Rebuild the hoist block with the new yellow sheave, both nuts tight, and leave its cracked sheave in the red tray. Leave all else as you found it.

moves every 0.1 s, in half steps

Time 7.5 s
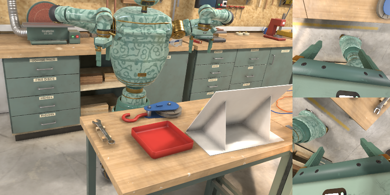C523 R453595572500600500477500403110e389544606 L584583628500600500404500471110e630538684

L493512497498536499500
L487522495498570499500
L484528492500586500500
L482530491500588500500
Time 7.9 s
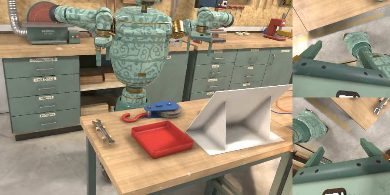C523 R453595572500600500477500403110e389544606 L582587627501600500401501513110e631541681

L482530491500590500500
L482530491500590500500
L482530491500588500500
L482530491498588499500
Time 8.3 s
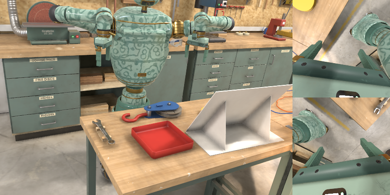C523 R453595572500600500477500403110e389544606 L578594625501600500429500571110e631547675

L484528492498588499500
L483528493500590500500
L481530493500590500500
L482530491500588500500
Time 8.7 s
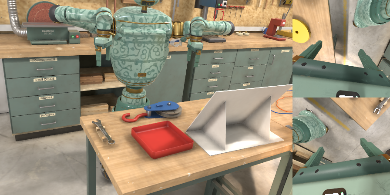C523 R453595572500600500477500403110e389544606 L574601623501600500488500599110e630553669

L484530492500588500500
L484530492498590499500
L484530492498588499500
L482528491500588500500
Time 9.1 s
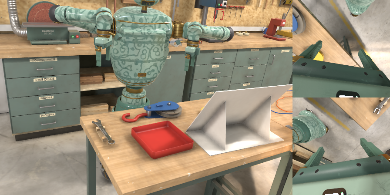C523 R453595572500600500477500403110e389544606 L571607621501600499550500586110e629561664

L482528491500588500500
L482530491500590500500
L484530492500590500500
L484530492500588500460
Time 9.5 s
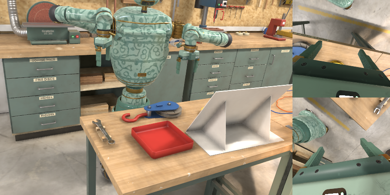C523 R453595572500600500477500403110e389544606 L567614619500600500593500538110e627569660

L484530492498588499460
L481528493498588499460
L481528493500590500500e482554486
L482530491500590500500
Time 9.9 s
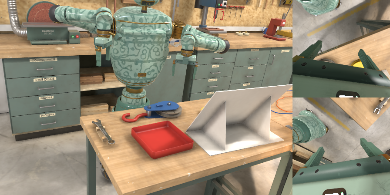C523 R453595572500600500477500403110e389544606 L563620617501600500596499473110e623579656

L484532492500588500500
L484528492500582500460
L489516496500552500460
L496504499498520499500
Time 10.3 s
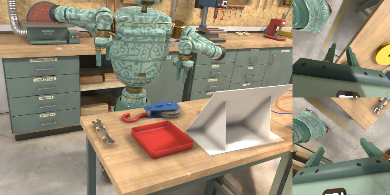C523 R453595572500600500477500403110e389544606 L560625615500600500568500427030e619588654

hold
hold
hold
hold
B501499501
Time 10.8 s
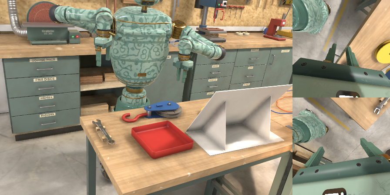C523 R453595572500600500477500403110e389544606 L560625615501600499567499426030e619588655

B503496502
L500500500 B506493504
B509489507
B512485509
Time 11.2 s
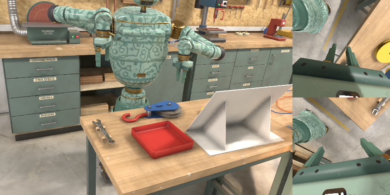C523 R453595569500600500478500402110e388544602 L559625613500600499568499427030e618588653

B515481511
B517477513
B520474515
B523472516
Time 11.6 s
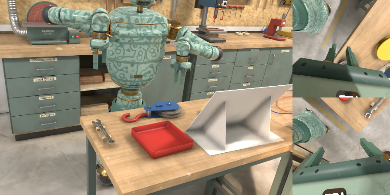C523 R451595560500600500481500402110e385544589 L556626607500600499571499429030e613588648

B525470518
B526468519
B527466520
B528465520
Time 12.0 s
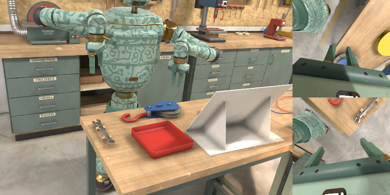C523 R449595544500600500486500401110e382544568 L552626597501600499574499433030e606588641

B528465521
B528465521
B528465521
B527466520
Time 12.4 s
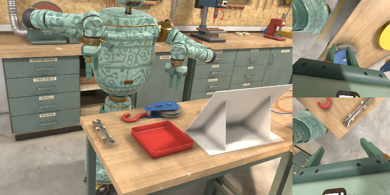C523 R448595523500600500493500400110e379544546 L547625583501600499579499438030e598588632

B526467519
B525469518
B523472517
B520474515
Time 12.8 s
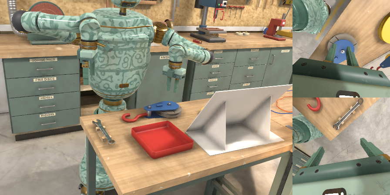C523 R448595507500600500499500400110e378544526 L543626572501600499582499443030e592588624

B518477513
B515481511
B513484509
B510488507
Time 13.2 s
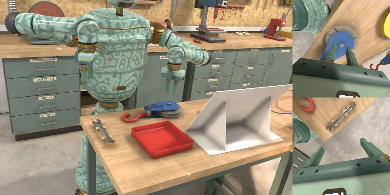C523 R448595497500600500502500400110e378544514 L541626565501600499584499445030e589588618

B506492505
B503496502
hold
hold
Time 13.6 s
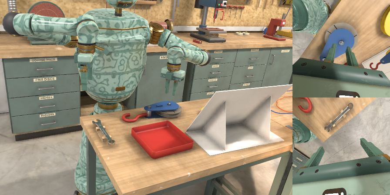C523 R448595494500600500503500400110e378544510 L541625563501600499584499446030e588588617

L498534493
L499568487
L499570491
L500552496
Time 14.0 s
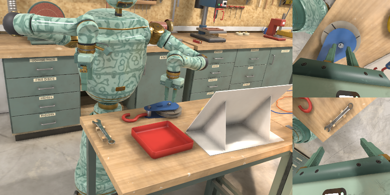C523 R448595494500600500503500400110e378544510 L541636561500600500584500446030e585596618

L498528499
hold
hold
hold
L501498503500498500470
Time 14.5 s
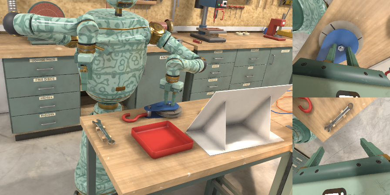C523 R448595494500600500503500400110e378544510 L541640561501600499584499446030e584599619

hold
L500500500500500500500
hold
L500500500500474500500
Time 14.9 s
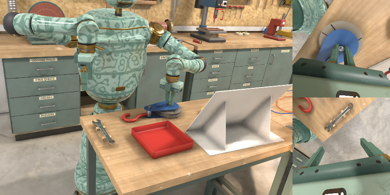C523 R448595494500600500503500400110e378544510 L541640561501600499585499447016e584599619

L500500500500426500500
L500500500500390500500e508482497
L500500500498378499500
L500500500498378499500
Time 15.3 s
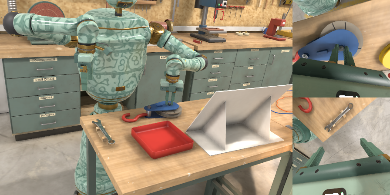C523 R448595494500600500503500400110e378544510 L541640561501600500599499512016e585595618

L500500500499378502500
L498500499499378502500
L498500499499378502500e506482496
L498500499500378500500
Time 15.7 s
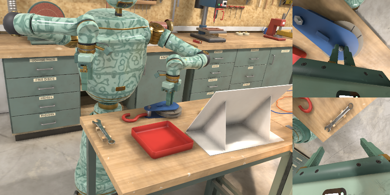C523 R449595494500600500503500400110e378544510 L541639561501600500553500585016e587590618

L498500499500376500500
L498500499497376501500
L498500499497378501500e503486499
L498500499499378502500
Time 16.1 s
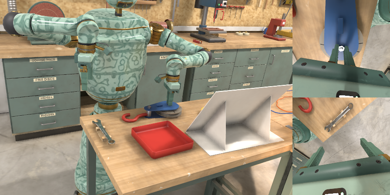C523 R448595494500600500503500400110e378544510 L541639562501600499466501594016e589586617

L498500499499378502500
L498500499499378502500
L498500499499378502500
L498500499499376502500
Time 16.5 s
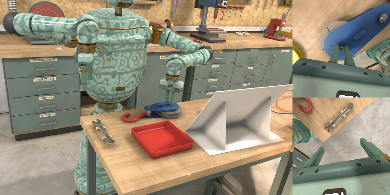C523 R448595494500600500503500400110e378543510 L541639562501600500410501543016e589581616

L498500499499376502500
L499500497499378502500e501488496
L499500497499378502500
L498500499497378501500
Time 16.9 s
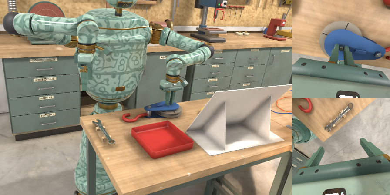C523 R448595494500600500503500400110e378544510 L541639562501600500410501456016e590578615

L498500499497378501500
L498500499499404502500
L498500499499450502500
hold
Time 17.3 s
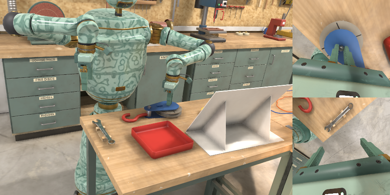C523 R448595494500600500503500400110e378544510 L541639562501600500466500406016e590574614

hold
hold
L498500499500502500513
hold
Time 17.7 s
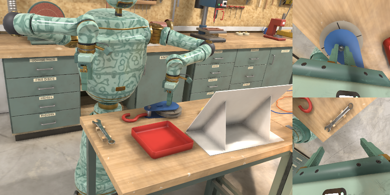C523 R448595494500600500503500400110e378544510 L541639561501600500467500406029e590574614

hold
hold
L500498500500526500500
L500498500500572500500
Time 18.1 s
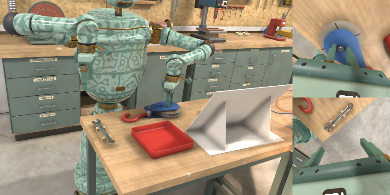C523 R448595494500600500503500400110e378544510 L541639561501600500460500408029e590575614

L500500500500606500500e498522506
L499500502500618500500
L499500502500620500500
L499500502499620497500
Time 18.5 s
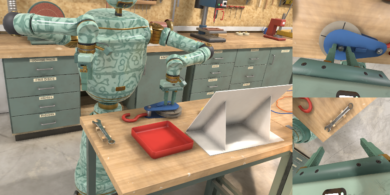C523 R448595494500600500503500400110e378543510 L541639561500600500403500476029e590579615

L500500500499620497500
L502498501501620498500
L500498500500618500500e496522505
L500500500500618500500
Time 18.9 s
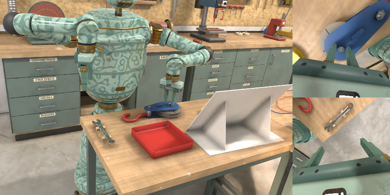C523 R448595494500600500503500400110e378544510 L541639561500600499414501550029e589582616

L499500502501620498500
L499500502501620498500
L500500500501620498500e494524504
L500500500500618500500
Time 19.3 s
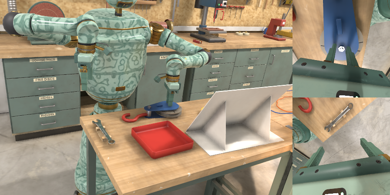C523 R448595494500600500503500400110e378543510 L541639561501600500494500600029e588587617

L499500502500618500500
L499500502501620498500
L500498500499620497500
L500498500500620500500e492526505
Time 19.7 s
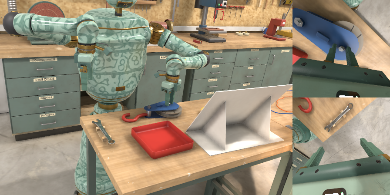C523 R448595494500600500503500400110e378543510 L541639561501600499572500569029e587590617

L500500500500618500500
L500500500500618500500
L500500500501620498500
L499500502501620498500e490526503
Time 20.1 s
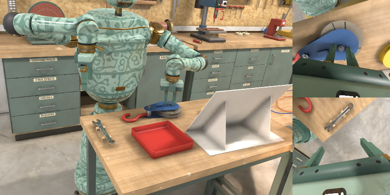C523 R448595494500600500503500400110e378543510 L541639561501600500599499489029e585595618

L499500502500618500500
L499500502500618500500
L500498500500594500500
L500498500500548500500
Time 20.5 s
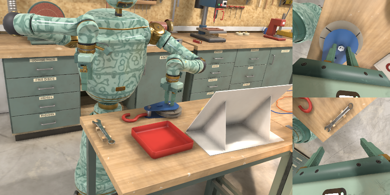C523 R448595494500600500503500400110e378544510 L541639561500600499566499425029e583600619

hold
hold
L499500502500498500471
hold
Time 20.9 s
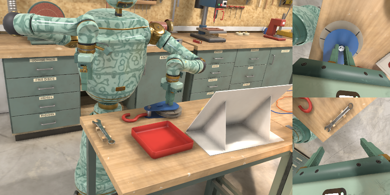C523 R448595494500600500503500400110e378544510 L541639561500600499565499424016e583600619

hold
hold
L500500500501492498500
L500500500500452500500e503494499
L500500500498408499500
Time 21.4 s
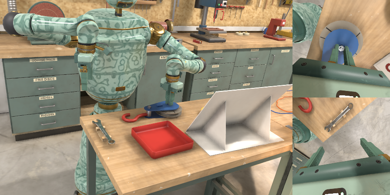C523 R448595494500600500503500400110e378544510 L541639561500600500575499434016e583600619

L500500500498386499500
L499500502500382500500e510478497
L499500502499382502500
L499500502499382502500
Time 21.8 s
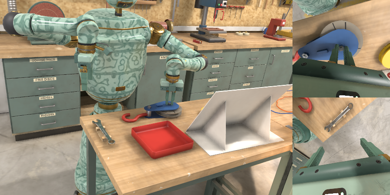C523 R448595494500600500503500400110e378543510 L541639561501600499599499512016e585595618

L499500502499380502500
L497500501499380502500
L497500501499382502500
L497500501499382502500e504486495
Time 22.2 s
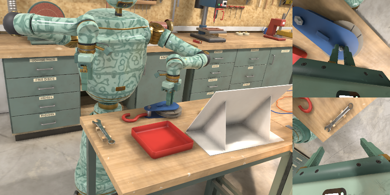C523 R449595494500600500503500400110e378543510 L541639561501600499554500584016e588589617

L497500501499382502500
L497500501499380502500
L496500500499380502500
L496500499499382502500
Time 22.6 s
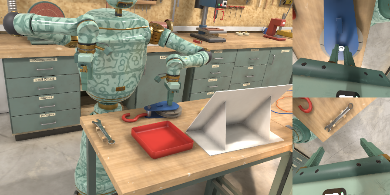C523 R449595494500600500503500400110e378544510 L541639561501600499471501596016e589585617

L496500499499382502500
L496500499499382502500e503488499
L496500499497380501500
L496500499497380501500
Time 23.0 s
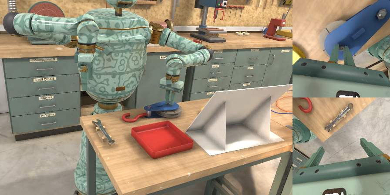C523 R449595494500600500503500400110e378543510 L541639562501600500408501539016e589581616

L496500499497382501500
L496500499499382502500
L498500499499380502500
L498500499497380501500
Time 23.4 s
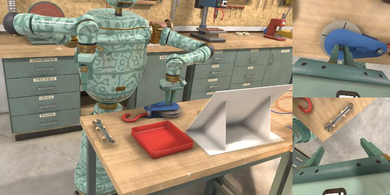C523 R448595494500600500503500400110e378544510 L541639562501600500411501455016e590577615

L498500499497382501500e501490498
L498500499497390501500
L498500499499430502500
L498500499499474502500
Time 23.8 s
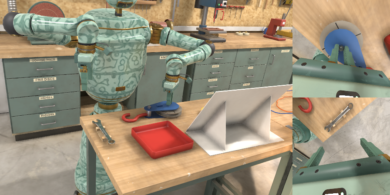C523 R448595494500600500503500400110e378544510 L541639561501600500463500407016e590574614

hold
hold
L498500499499500502513
hold
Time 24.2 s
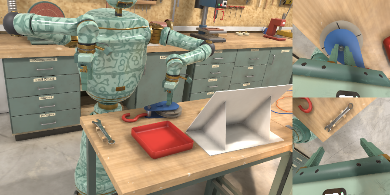C523 R448595494500600500503500400110e378544510 L541639561501600500465500406018e590574614

hold
L500500500498500499500
L500498500498526499500
L499498502500572500500
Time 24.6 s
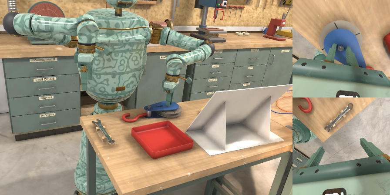C523 R448595494500600500503500400110e378544510 L541639561501600499453499412029e590575614

L501500503501606498500
L502500501501618498500
L500500500501620498500
L498500499500620500500e496524505
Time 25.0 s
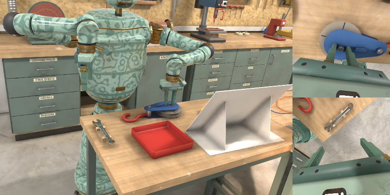C523 R448595494500600500503500400110e378544510 L541639561501600499402501478029e590578615

L500498500500620500500
L502498501501618498500
L499500502501618498500
L499500502500620500500
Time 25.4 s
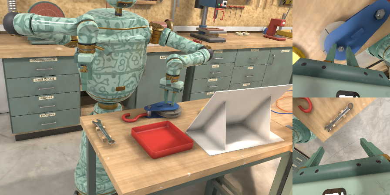C523 R448595494500600500503500400110e378543510 L541639561501600500420501560029e589582616

L500500500500620500500e496524505
L500500500498620499500
L500500500499620497500
L500498500501618498500
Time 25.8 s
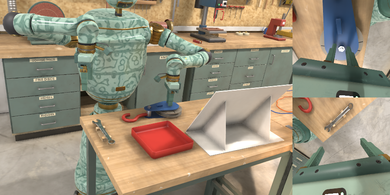C523 R448595494500600500503500400110e378544510 L541639561501600499495501600029e588586617

L499500502501618498500e492522503
L500500500500620500500
L499500502500620500500
L499498502501618498500
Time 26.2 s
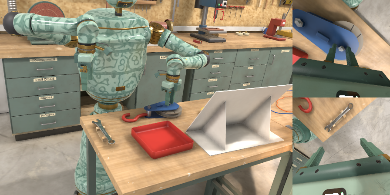C523 R448595494500600500503500400110e378543510 L541639561500600500573500568029e587590618

L500498500501618498500e492526503
L500500500500620500500
L499500502500620500500
L500500500500620500500
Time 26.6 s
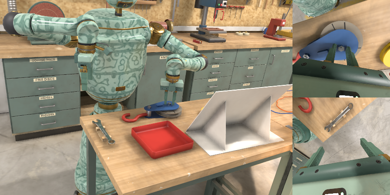C523 R448595494500600500503500400110e378543510 L541639561500600500599499487029e585595618

L500500500500618500500e488528504
L499500502501618498500
L499500502501594498500
L500498500500548500500
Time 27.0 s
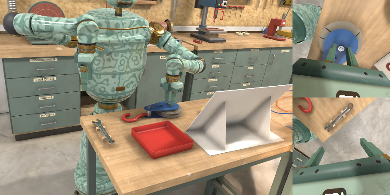C523 R448595494500600500503500400110e378544510 L541639561501600500565499424029e583600619

hold
hold
hold
L499500502500500500471
hold
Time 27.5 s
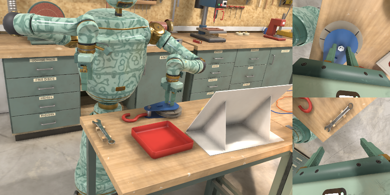C523 R448595494500600500503500400110e378544510 L541639561500600500563499423017e583601619

hold
hold
L500500500500472500500
L500500500498426499500
